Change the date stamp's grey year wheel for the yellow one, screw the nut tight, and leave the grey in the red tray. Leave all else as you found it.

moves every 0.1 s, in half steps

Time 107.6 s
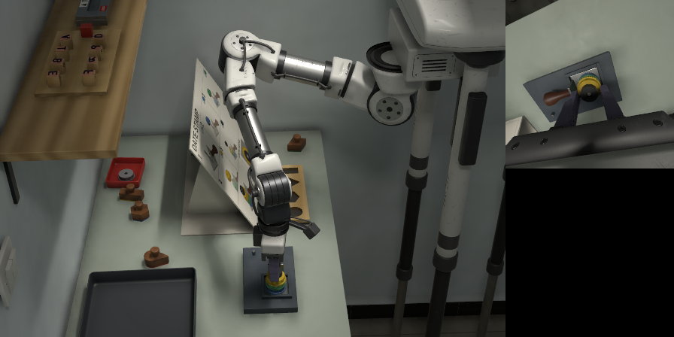C537 R498819581500600500492500400033e479728663

hold
hold
hold
hold
R500500500500518500500e501492496
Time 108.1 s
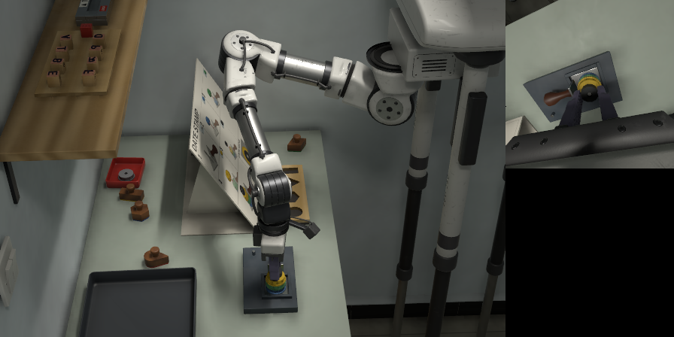C537 R498819581500600500491500400027e480728663

R500500500500532500500
R500500500500526500500
hold
hold
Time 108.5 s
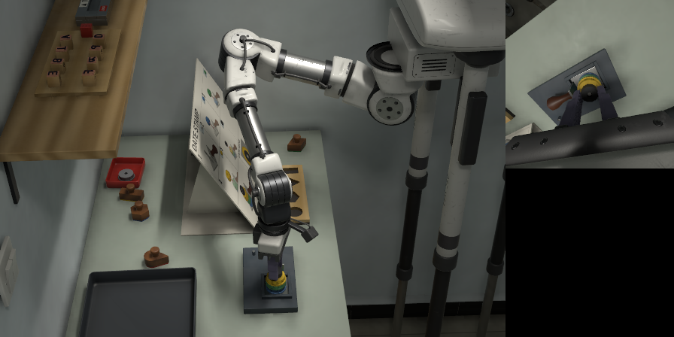C537 R498819581500600500477500403027e480727663

R500500497500512500500
R499500499500520500500
R499500499500516500500
hold
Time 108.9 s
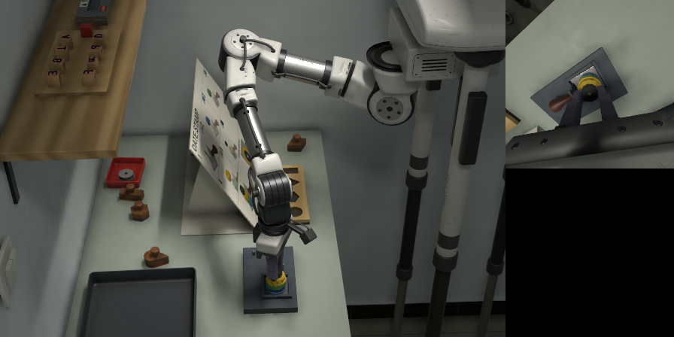C537 R498819581500600500468500405027e480727663

hold
R499500499500512500500
R499500499500520500500
hold
